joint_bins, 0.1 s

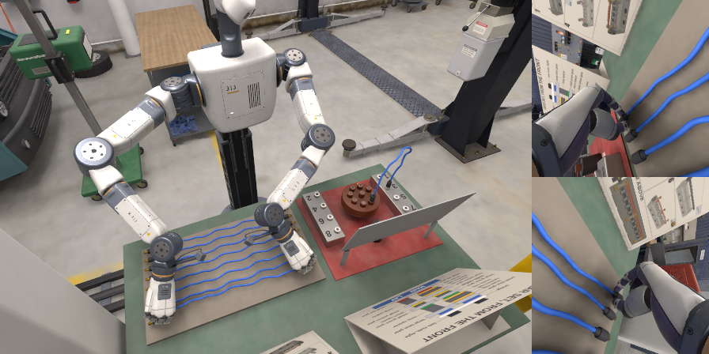R joints 87 58 -118 84 36 -52 54, 623 -491 34, -4 -50 -87, 100 -8 1, 2, tips 14 34 124, 21 58 125, 7 45 63, -10 43 56, -22 41 51. L joints 67 -7 -85 53 21 -84 51, 664 -28 33, 5 50 -87, -100 9 0, 2, tips 16 -34 124, 16 -58 125, 7 -45 63, -10 -43 56, -22 -42 51. Torso joints 788. Base. Camera 1010 -290 902, -63 26 -73, 41 91 -4

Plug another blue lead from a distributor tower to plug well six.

135 132 130 135 138 124 121 0 129 129 128 129 127 127 128 128 128 128 128 128 128 128 128 134 138 128 144 136 123 131 0 128 134 131 127 122 131 128 127 127 128 128 128 128 128 128 128 128 128 128
